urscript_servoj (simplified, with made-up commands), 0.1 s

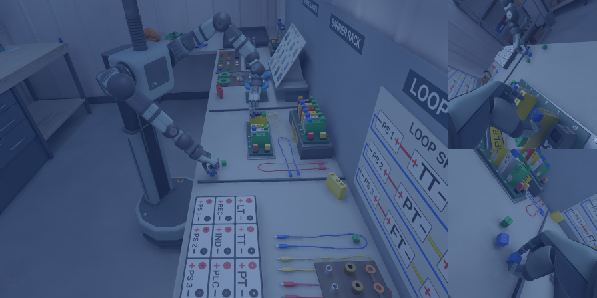R joints 113 30 21 100 0 10 -58, 538 -185 26, 1 -1 -100, 85 53 0, 10, tips 13 22 104, 13 53 106, 5 36 62, -8 33 56. L joints 126 16 -10 90 -42 -26 -66, 525 209 125, -1 -2 -100, -35 94 -1, 34, tips 13 -8 104, 12 -71 105, 5 -37 61, -8 -34 55. Torso joints 787. Base. Camera 1097 -883 796, -46 66 -59, 84 53 -7
right: servoj([1.9642, 0.5184, 0.3693, 1.7464, 0.0023, 0.1711, -1.0113])
right: rq_move(224)
right: set_thumb([0.013, 0.022, 0.104])
right: set_index([0.013, 0.053, 0.106])
right: set_middle([0.005, 0.036, 0.062])
right: set_ring([-0.008, 0.033, 0.056])
left: servoj([2.1986, 0.2728, -0.1805, 1.5747, -0.7352, -0.4565, -1.1459])
left: rq_move(149)
left: set_thumb([0.013, -0.008, 0.104])
left: set_index([0.012, -0.071, 0.105])
left: set_middle([0.005, -0.037, 0.061])
left: set_ring([-0.008, -0.034, 0.055])
set_torso([0.787])
set_base([0.000, 0.000, 0.0000])

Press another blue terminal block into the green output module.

right: rq_move(236)
right: set_thumb([0.012, 0.024, 0.104])
right: set_index([0.014, 0.048, 0.105])
right: set_middle([0.005, 0.037, 0.062])
right: set_ring([-0.008, 0.033, 0.055])
left: servoj([2.2504, 0.3169, -0.3020, 1.6773, -0.8187, -0.5277, -1.3329])
left: rq_move(147)
left: set_thumb([0.013, -0.007, 0.104])
left: set_middle([0.005, -0.037, 0.062])
set_base([0.000, 0.000, 0.0002])
